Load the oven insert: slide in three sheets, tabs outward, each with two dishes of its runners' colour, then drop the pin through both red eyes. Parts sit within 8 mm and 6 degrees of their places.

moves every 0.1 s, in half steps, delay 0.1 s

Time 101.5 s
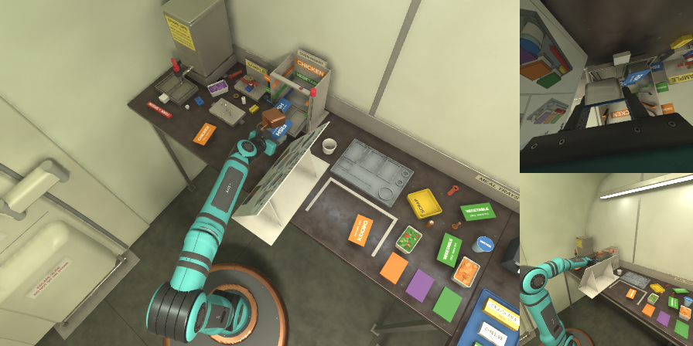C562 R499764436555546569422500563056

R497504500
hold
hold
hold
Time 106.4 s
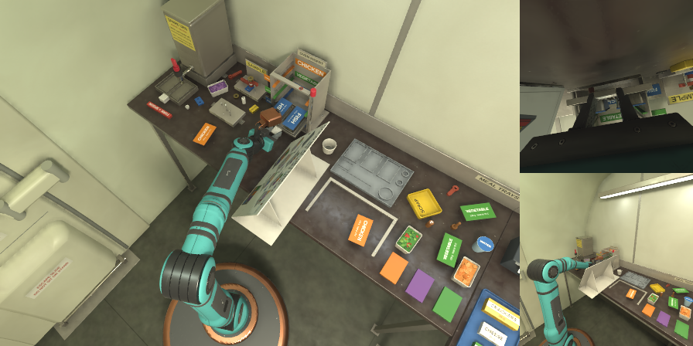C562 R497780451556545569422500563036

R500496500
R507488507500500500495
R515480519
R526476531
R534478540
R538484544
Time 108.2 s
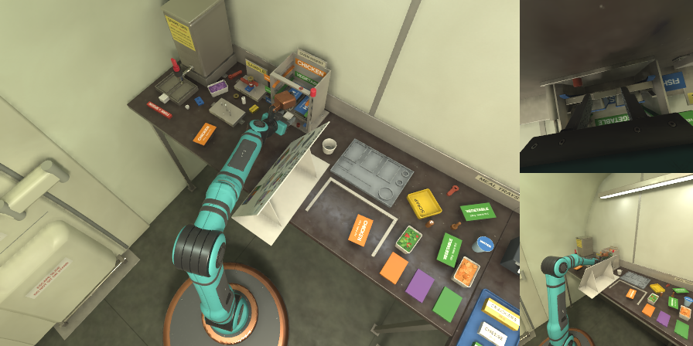C562 R511777468556545569423500563052

hold
hold
hold
R484480478
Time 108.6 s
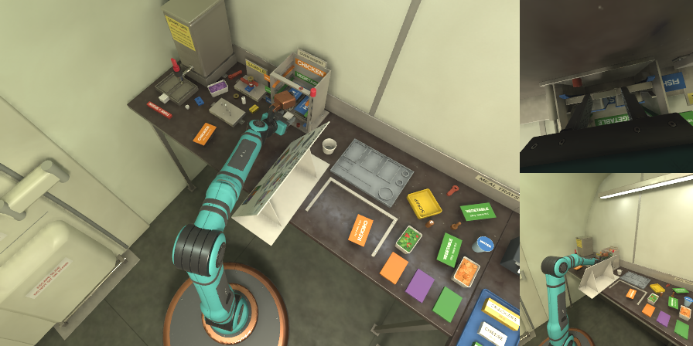C562 R511777468556545569423500563052

R465462464
R435446464
R411444483
R383446511499500501500
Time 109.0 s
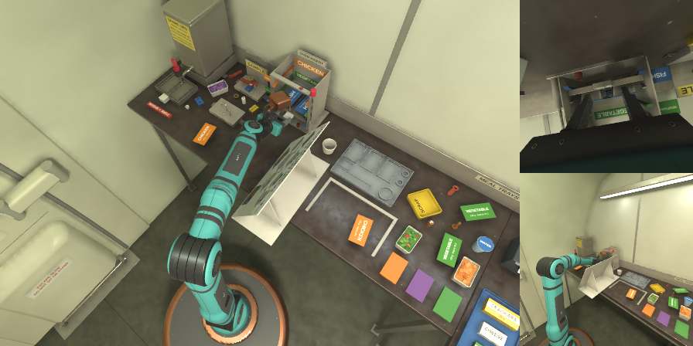C562 R504771463556545569423500563052

R363446531499500501504
R350446543499500501500
R344448546499500501500
R342454549497500503500
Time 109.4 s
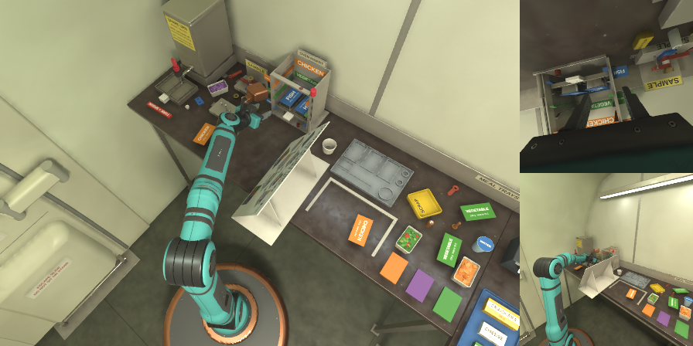C562 R482762469556546569423500564056

R342462549
R339470550497500503500
R339478550
R339486550497500503500
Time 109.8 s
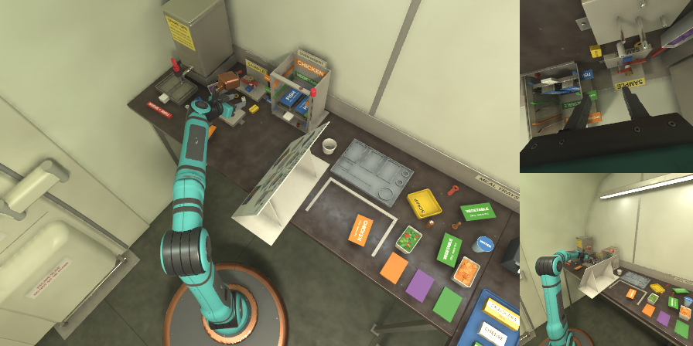C562 R455756477556548568423500564056

R339492550
R339498550497500503500
R336502550
R337506548497502503500
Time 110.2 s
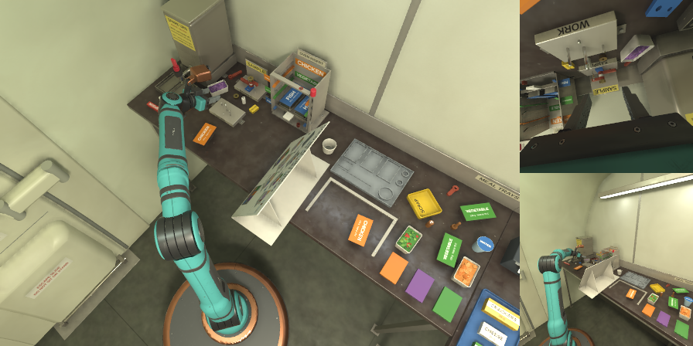C562 R427756486556550567423500564056

R339512550
R339516550497500503500
R340522551
R340526548
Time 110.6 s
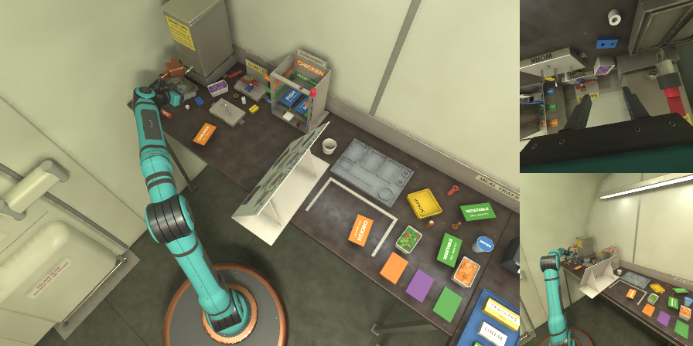C562 R400758495556551565424500565056

R343530548499500501500
R351532545
R365532541499500501500
R394526532
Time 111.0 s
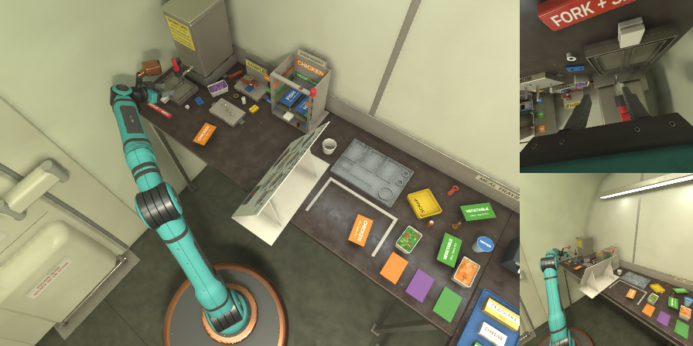C562 R374764503555552565424500565056

R425516522
R461506511
R485500502
hold
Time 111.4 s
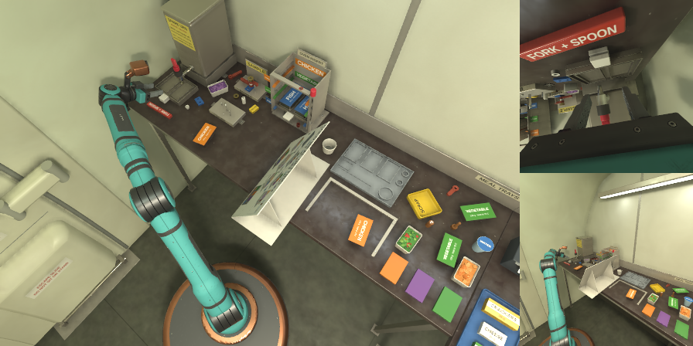C562 R361767507555553564424500565056

R500496497
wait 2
R506514502
R509534508
R512552511
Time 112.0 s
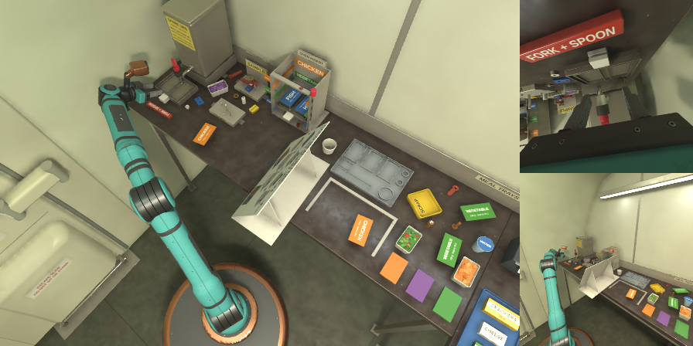C562 R361767507555553565424500565056

R511558512
R510554509
R509548508
R507540504
